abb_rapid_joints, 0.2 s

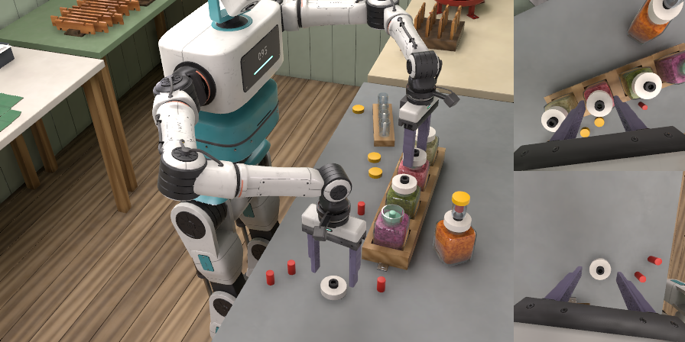R joints 98 58 -112 99 -88 74 -45, 464 -321 60, 1 0 -100, -100 9 0, 82. L joints 93 21 -94 78 93 -88 48, 525 89 126, 0 0 -100, -16 -99 0, 68. Torso joints 406. Base. Camera 825 -1224 1096, -41 68 -61, 89 46 -8
T_ROB_R: MoveAbsJ [98.4,57.8,-112.4,99.3,-88.0,73.9,-44.7], vmax, fine, tool0;
T_ROB_R: g_MoveTo 82.4;
T_ROB_L: MoveAbsJ [93.1,20.6,-94.1,78.4,93.3,-87.6,48.2], vmax, fine, tool0;
T_ROB_L: g_MoveTo 68.2;
Set_torso [406.5];
Set_base [0.0,0.0,0.0];

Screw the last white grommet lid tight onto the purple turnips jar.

T_ROB_R: MoveAbsJ [98.3,57.8,-112.5,99.2,-88.1,73.8,-44.7], vmax, fine, tool0;
T_ROB_L: MoveAbsJ [92.9,20.6,-94.0,78.4,93.2,-87.6,76.3], vmax, fine, tool0;
